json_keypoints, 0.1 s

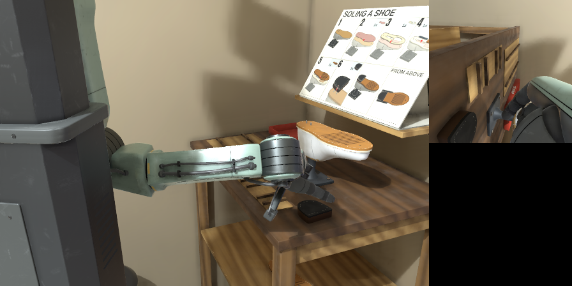R 291 -429 854, 46 -67 -58, 83 56 0, 62, tips 19 1 149, 19 111 150, 8 52 89, -14 48 80. Camera -494 -342 1236, 93 16 -33, 16 -99 -3
{"arm": {"points": [236.1, -348.6, 923.4, 256.8, -452.3, 853.5, 324.8, -406.6, 853.8], "thumb": [19.4, 0.7, 148.5], "index": [19.2, 111.1, 150.1], "middle": [8.2, 52.4, 89.2], "ring": [-13.6, 48.4, 79.7]}}

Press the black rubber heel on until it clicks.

{"arm": {"points": [235.8, -348.9, 919.6, 256.4, -452.5, 849.6, 324.1, -406.7, 849.5], "thumb": [19.6, 0.0, 148.5], "middle": [8.2, 52.3, 89.2], "ring": [-13.6, 48.2, 79.2]}}
